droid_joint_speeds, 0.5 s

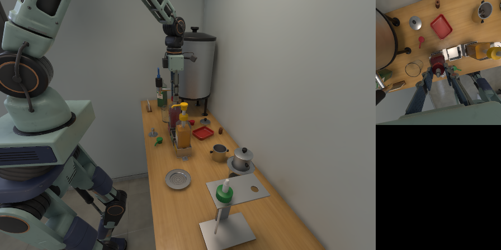R joints -19 27 19 104 -12 50 -143, 428 272 211, 1 0 -100, 13 -99 0, 34. Torso joints 409. Base. Camera 380 -491 510, 13 85 -52, 99 -13 4

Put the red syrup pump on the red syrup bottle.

[-0.01, 0.02, -0.02, -0.01, 0.01, 0.00, 0.05, 0.85, 0.000, 0.000, 0.000, 0.000]
